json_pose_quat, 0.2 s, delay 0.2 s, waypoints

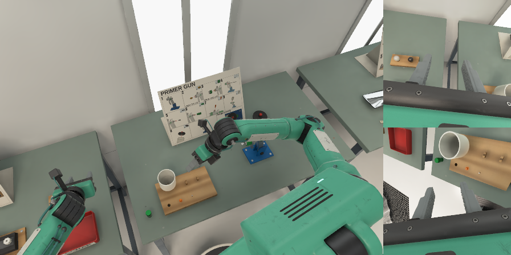R 462 -37 284, 12 55 -83, 18 -83 -53, 45. L 616 324 337, 74 -20 -65, -26 -96 0, 53. Base. Camera 114 189 1180, 46 -29 -84, -55 -84 -1
{"right": {"position": [0.462, -0.037, 0.284], "rotation": [0.283, -0.953, -0.070, -0.083], "gripper": 0.045}, "left": {"position": [0.616, 0.324, 0.337], "rotation": [0.056, 0.899, -0.121, 0.417], "gripper": 0.053}, "base": [0.000, 0.000, 0.000]}

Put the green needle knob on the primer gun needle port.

{"right": {"position": [0.468, 0.066, 0.261], "rotation": [0.188, -0.978, -0.068, -0.054]}, "left": {"position": [0.616, 0.325, 0.337], "rotation": [0.055, 0.899, -0.115, 0.418]}}
